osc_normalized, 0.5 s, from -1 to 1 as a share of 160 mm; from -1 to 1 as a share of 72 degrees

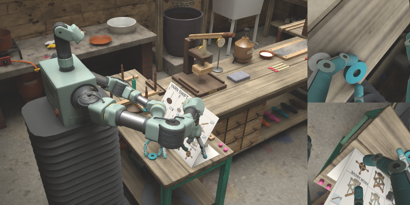R 439 -387 938, -1 0 -100, -26 97 0, 94, tips 0 -87 145, 15 8 146, -53 31 146. L 373 -204 782, -30 -47 -83, -4 -86 50, 91, tips 0 87 145, 9 -5 147, -55 -31 146. Base. Camera -290 -1254 1959, 43 71 -56, 85 -52 -1

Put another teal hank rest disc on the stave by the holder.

[0.000, 0.000, 0.000, 0.000, 0.000, 0.000, -0.33, 0.000, 0.000, 0.000, 0.000, 0.000, 0.000, 0.000, 0.000, 0.000, -0.004, -0.006, -0.010, 0.000, 0.000, 0.000, -0.19, 0.000, 0.000, 0.000, 0.000, 0.000, 0.000, 0.066, 0.039, 0.006, 0.000, 0.000, 0.000]
